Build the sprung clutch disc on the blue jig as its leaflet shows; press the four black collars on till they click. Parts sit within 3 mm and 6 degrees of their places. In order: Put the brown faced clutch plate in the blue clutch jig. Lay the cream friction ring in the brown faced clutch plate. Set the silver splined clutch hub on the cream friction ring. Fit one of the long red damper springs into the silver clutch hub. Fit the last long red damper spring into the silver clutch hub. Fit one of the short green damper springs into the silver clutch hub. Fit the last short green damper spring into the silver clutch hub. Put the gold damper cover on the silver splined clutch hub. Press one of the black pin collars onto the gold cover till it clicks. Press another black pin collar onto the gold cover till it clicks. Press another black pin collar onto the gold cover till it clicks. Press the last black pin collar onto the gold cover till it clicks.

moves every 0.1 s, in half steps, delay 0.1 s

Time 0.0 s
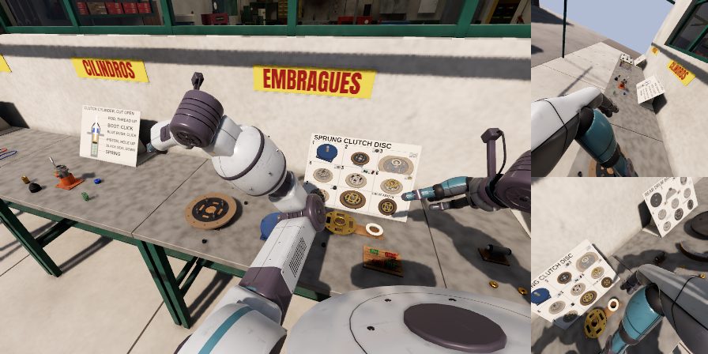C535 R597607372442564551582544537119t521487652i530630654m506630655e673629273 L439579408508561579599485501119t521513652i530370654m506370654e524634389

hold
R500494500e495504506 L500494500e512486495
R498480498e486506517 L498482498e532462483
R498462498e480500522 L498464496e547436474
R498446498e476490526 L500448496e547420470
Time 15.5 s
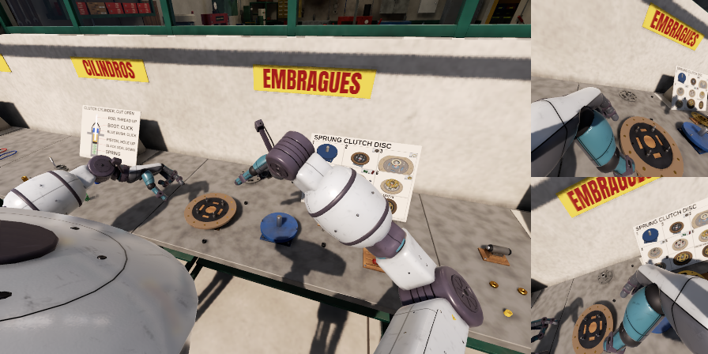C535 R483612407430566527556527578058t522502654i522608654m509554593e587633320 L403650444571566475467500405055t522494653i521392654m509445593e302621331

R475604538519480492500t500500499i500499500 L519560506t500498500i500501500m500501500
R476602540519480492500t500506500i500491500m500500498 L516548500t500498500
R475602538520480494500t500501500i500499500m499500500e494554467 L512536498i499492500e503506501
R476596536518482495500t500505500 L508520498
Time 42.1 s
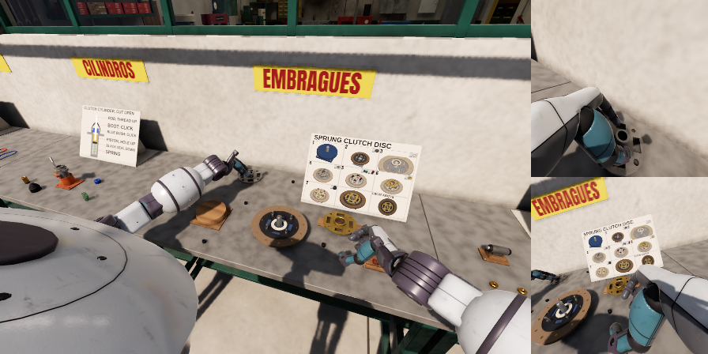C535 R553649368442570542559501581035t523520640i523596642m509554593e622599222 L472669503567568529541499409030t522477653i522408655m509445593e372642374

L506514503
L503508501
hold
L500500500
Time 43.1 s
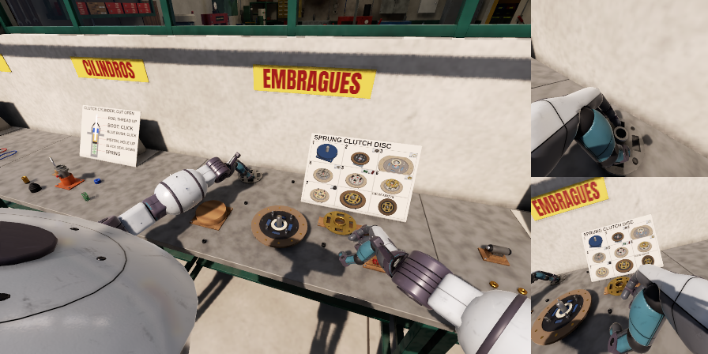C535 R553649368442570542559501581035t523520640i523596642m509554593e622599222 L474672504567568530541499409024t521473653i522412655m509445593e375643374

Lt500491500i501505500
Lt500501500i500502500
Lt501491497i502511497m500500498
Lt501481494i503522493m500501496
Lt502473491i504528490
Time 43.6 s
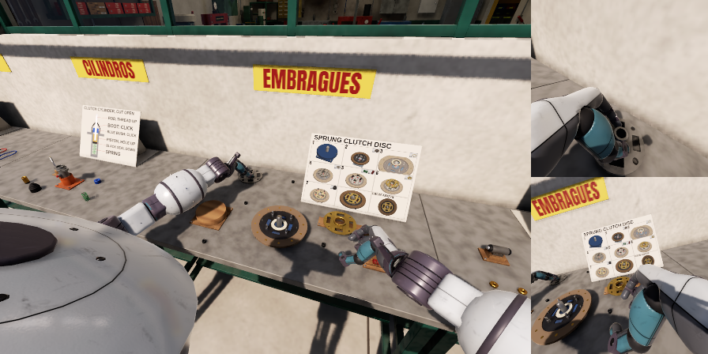C535 R553648368442570542559501581035t523520640i523596642m509554593e622598222 L473671504567568530541500409017t522468653i523416655m509445593e375643374

Li504527491m500500496
Lt503473492i505528491m500500496
Lm500500496
Lm500500496
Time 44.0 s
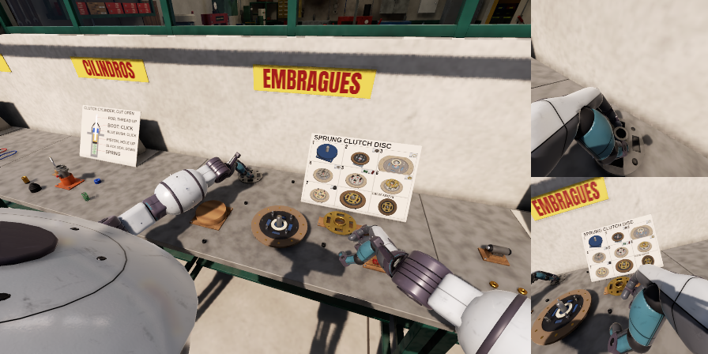C535 R553649368442570542559501581035t523520640i523596642m509554593e622598222 L474672504567568530541499409014t521466653i523418655m509445588e375643374

hold
Lm500500496
L500498500
L500490500m500500496
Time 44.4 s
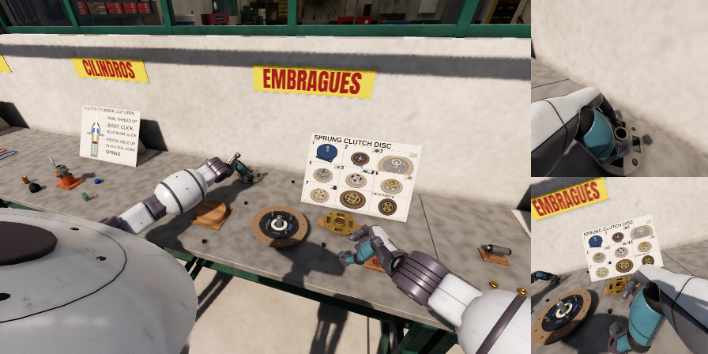C535 R553649368442570542559501581035t523520640i523596642m509554593e622598222 L473672504567568530541499409014t522466653i524418655m509446584e375643374

L500478500
L500456500500500500500
L500434496m500499498e490468510
L504420482500502500500
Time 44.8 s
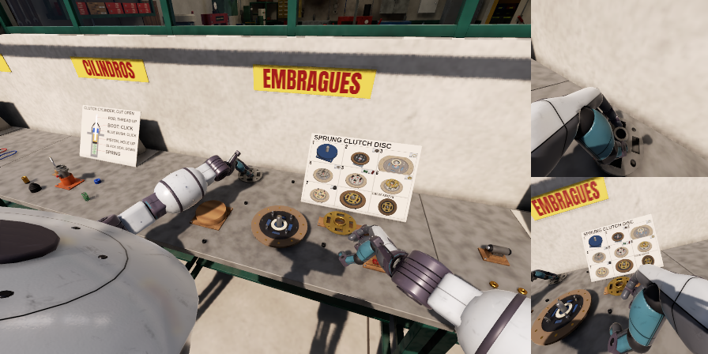C535 R553649369442570542559501581035t523520640i523596642m509554593e622599222 L474669504567568529541499409014t520466653i524418655m509446580e374642375

L510424463500504500500
L520444437500508500500t507473492
L528462417500512500500e459500488
L532474403500514500500e456504485
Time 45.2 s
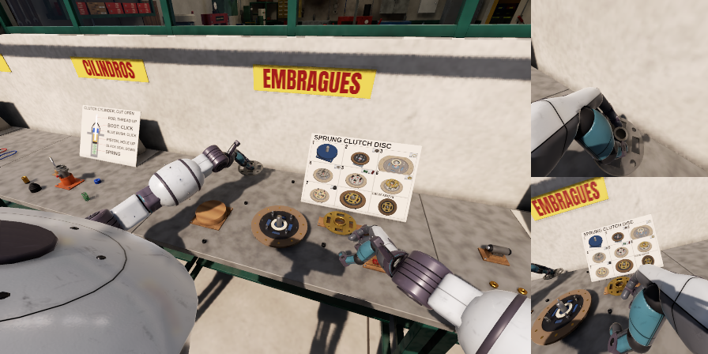C535 R553649368442570542559501581035t523520640i523596642m509554593e622598222 L476655497567568528539499408015t520466653i524418655m509445578e370638375

L532480399500514500500e459508483
L534486395499514498500e465510485
L536484394499514498500e469508485
L534486395498514501500e473506487
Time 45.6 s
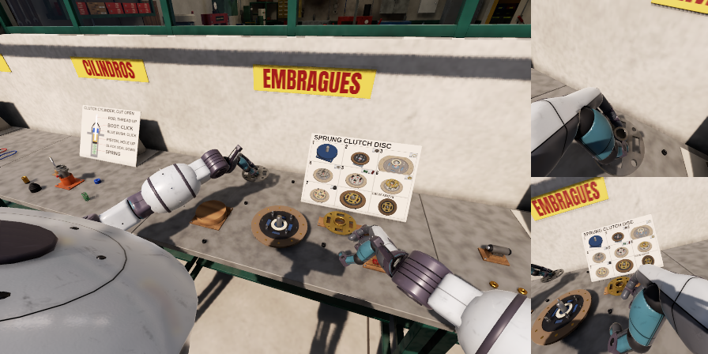C535 R553649368442570542559501581035t523520640i523596642m509554593e622598222 L482651478570568523531500405015t521467653i524418655m509445578e362639372

L534484395498516501500e478506489
L535484397499516498500e481506490
L535484397499514498500e484504491
L534484395500514500500e487504493
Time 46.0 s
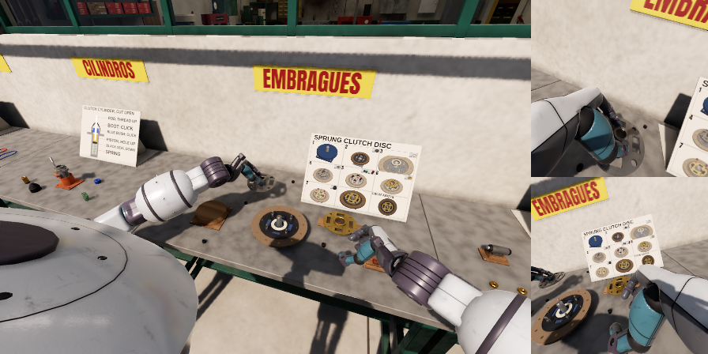C535 R553649368442570542559501581035t523520640i523596642m509554593e622598222 L490648457571568516522500402015t521467653i524418655m509445578e357641369

L534486395498516501500e493506495
L537484396498516501500e495506496
L535484397499514498500e501504497
L535484397499514498500t507473492i503527491e504504498
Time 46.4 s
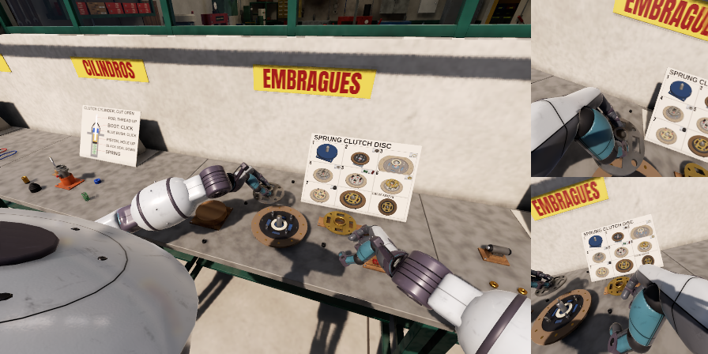C535 R553649368442570542559501581035t523520640i523596642m509554593e622598222 L497646436572568509513500401015t521467653i524418655m509445578e356643368

L533488401500514500500e507506501
L529498419500512500500e509508500
L521514438498508501500e505514497
L512524468497506499500e501514493
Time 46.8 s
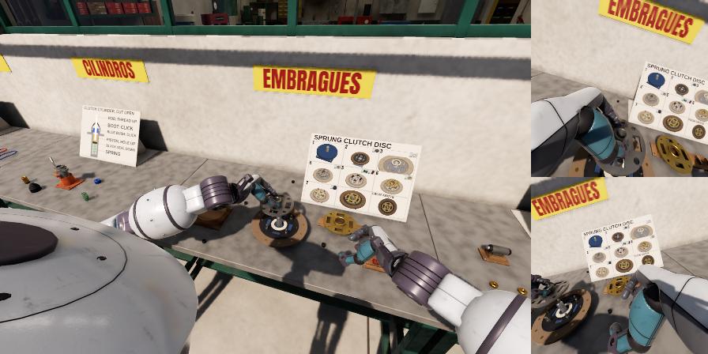C535 R553649368442570542559501581035t523520640i523596642m509554593e622599222 L503644416573568504505500400015t524467653i523418655m509445578e357644368

L505526488e498514492
L498518501e494508494
Lt503473492i504526491
hold
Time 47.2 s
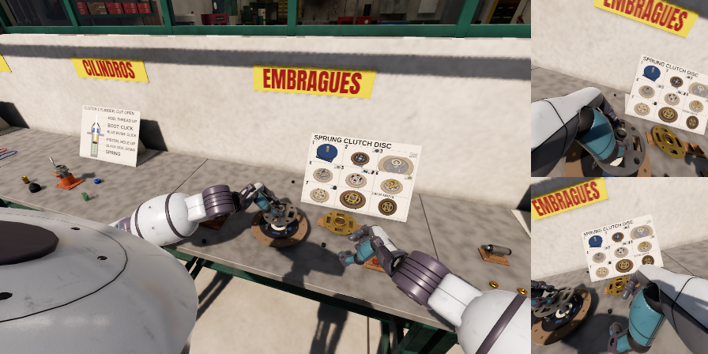C535 R553649369442570542559501581035t523520640i523596642m509554593e622599222 L505649412573568501502499400015t524467653i523418655m509445578e357647366

hold
hold
hold
hold
L499500498503500501500
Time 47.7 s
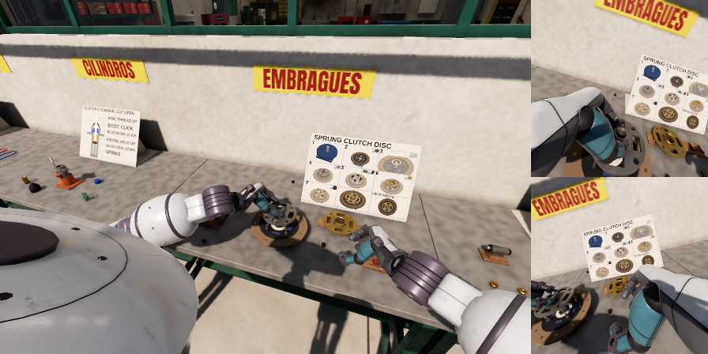C535 R553649368442570542559501581035t523520640i523596642m509554593e622599222 L505649412573568501502499400015t523467653i523418655m509445578e356647366

L499504498505502502500
L499510498505502502500
L498512501
L500518500
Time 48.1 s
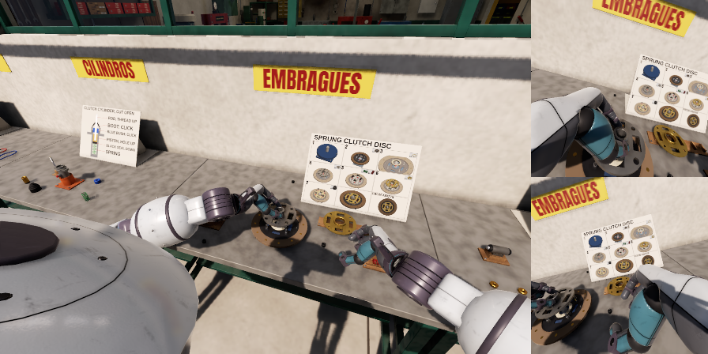C535 R553649368442570542559501581035t523520640i523596642m509554593e622599222 L505651412573569502501502400015t523467653i523418655m509445578e356647366

L500522500
L499524498
L499520498
L499520498e497506495
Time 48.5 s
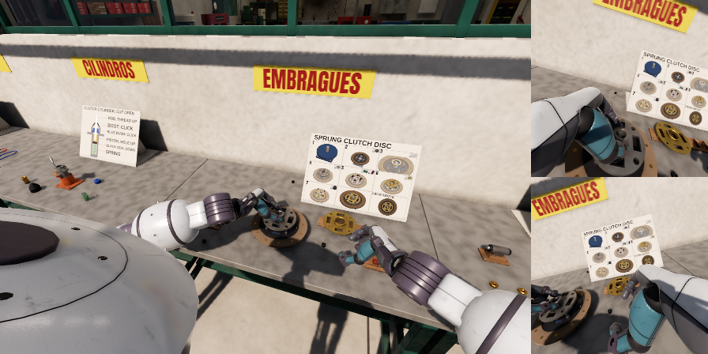C535 R553649368442570542559501581035t523520640i523596642m509554593e622599222 L505656412573569502501502400015t523467653i523418655m509445578e356650364

L499520498e497504495
L498520501e497506495
L497518499e499508494
L499516498t503473492i505527491e499508494
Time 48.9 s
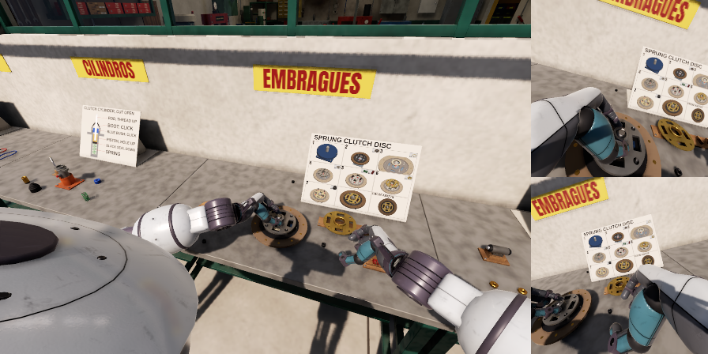C535 R553649368442570542559501581035t523520640i523596642m509554593e622598222 L505660412573569502501502400015t523467653i523418655m509445578e355652363

L499512498e500506496
L500508500e501504497
Le500502500
hold
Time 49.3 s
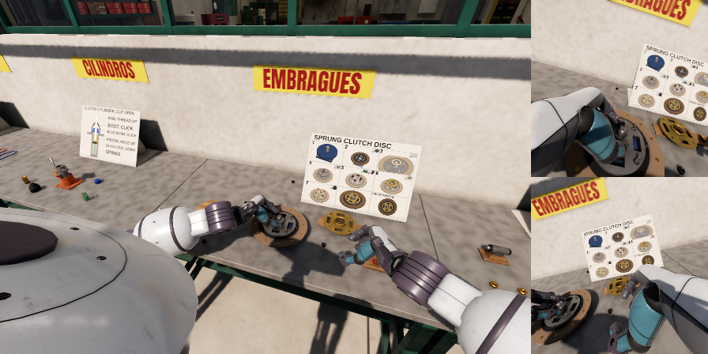C535 R553649368442570542559501581035t523520640i523596642m509554593e622599222 L505663412573569502501502400015t523467653i524418655m509445578e355653362

L499500498
hold
L500502500t501487497i501514496
Lt499500500i500501500
Lt500501500i500499500
hold
Lt500501500i500500499
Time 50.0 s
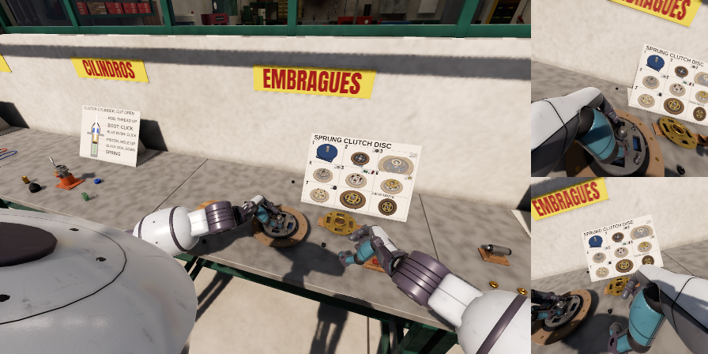C535 R553648368442570542559501581035t523520640i523596642m509554593e622599222 L505663412573569502501502400018t523468653i524416655m509445578e355653362

Li500499500
Lt500505500i500495500m500500501
Lt498508500i498493500m500501507
Lt497509500m500502509
Lt496507500i498498500m500502509
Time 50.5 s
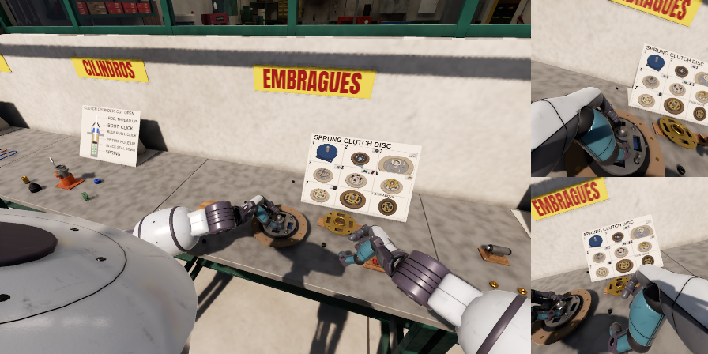C535 R553649368442570542559501581035t523520640i523596642m509554593e622599222 L505663412573569502501502400025t524473653i523410655m509445582e355653362

Lt496505500m499500507
Li500501500m499499506
Lt496503500m500500503
Lm500499502
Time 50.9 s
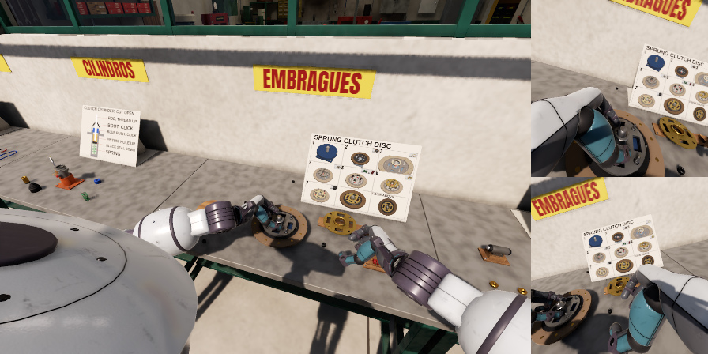C535 R553649368442570542559501581035t523520640i523596642m509554593e622599222 L505663412573568502501502400028t523476653i522409655m508446591e355653362

L501502497501500502500t495503500
Lm500499501
Lt495503500
L500504500t495502500
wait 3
Rt500499501i499502501 Lt495501500
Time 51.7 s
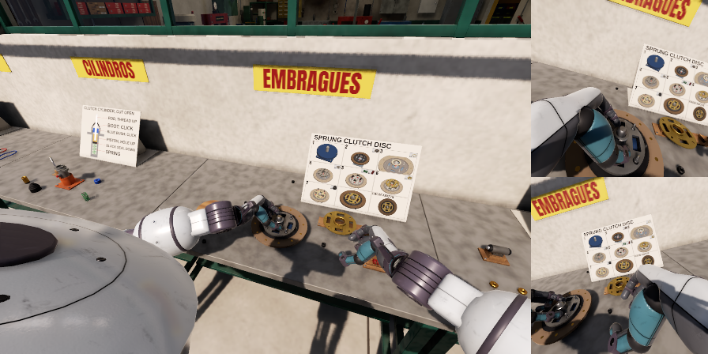C535 R553648368442570542559501581035t523520640i523596642m509554593e622599222 L505662412573569502502502400028t522476653i522409655m509445593e355653362

Rt501493507i499509508
Rt501482512i498521512
Rt496473511i499528509
Rt499475506i500523503 Lt495501500
Rt501485501
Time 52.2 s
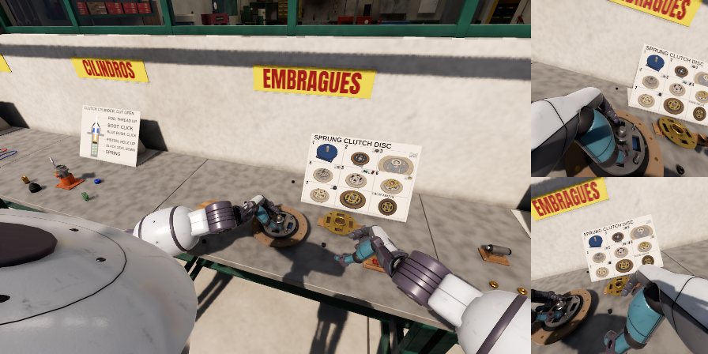C535 R553648368442570542559501581062t523503651i521617653m509554593e622599222 L505662412573569502501502400028t522476653i522409655m509445593e355653362

Rt501494499
Rt499497499
hold
Rt499501500 Lt494500500
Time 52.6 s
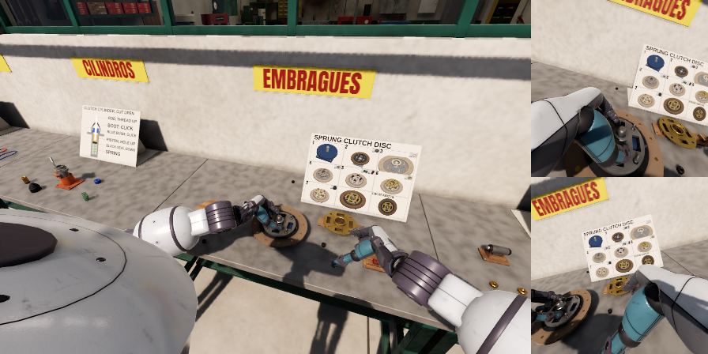C535 R553648368442570542559501581084t522487652i521630653m509554593e622599222 L505662412573569502501502400028t522475653i522409655m509445593e355653362

R502502499500504500500t500510501i500497501 L498498501
R506502499500510500500t500513502i500493502 L498488501
R512506496501520502500t500514501i500490502 L498464501
R516510496501528502500t500512500i500490501 L496436500t503499500e501466518
